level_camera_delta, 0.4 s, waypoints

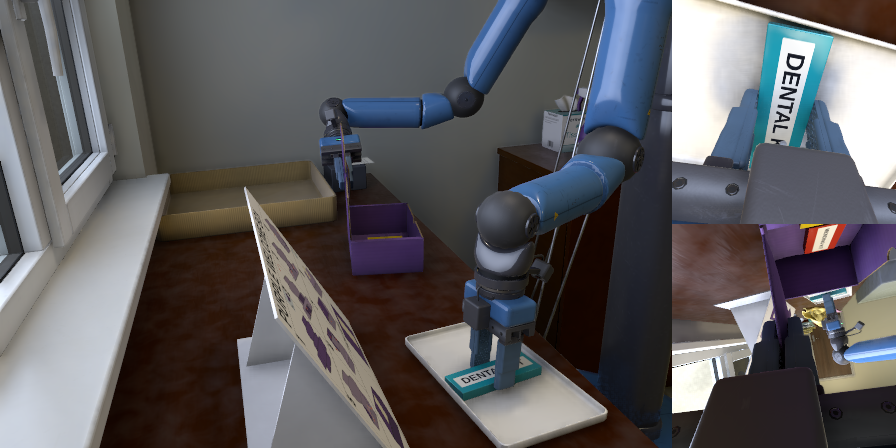R 4 354 1245, 9 57 -82, 100 -3 9, 8. L 195 481 683, -5 100 -2, -39 0 92, 44. Base. Camera 503, -2 34 94, 100 5 0

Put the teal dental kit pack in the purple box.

R500500500500500500492 L489461537500489500498 B500500500
